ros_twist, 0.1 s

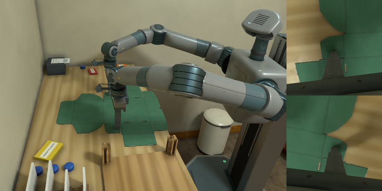R 734 -188 15, 0 0 -100, 17 -98 0, 0. L 683 106 15, 1 0 -100, 18 -98 0, 0. Base. Camera 662 1001 711, -8 -86 -51, -100 6 7

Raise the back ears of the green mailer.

right_twist: {linear: {x: 0.017, y: -0.093, z: 0.060}, angular: {x: 0.00, y: 0.00, z: 0.00}}
right_gripper: {position: 0.000}
left_twist: {linear: {x: -0.015, y: 0.089, z: 0.060}, angular: {x: 0.00, y: 0.00, z: 0.00}}
left_gripper: {position: 0.000}
cmd_vel: {linear: {x: 0.000, y: 0.000}, angular: {z: 0.00}}
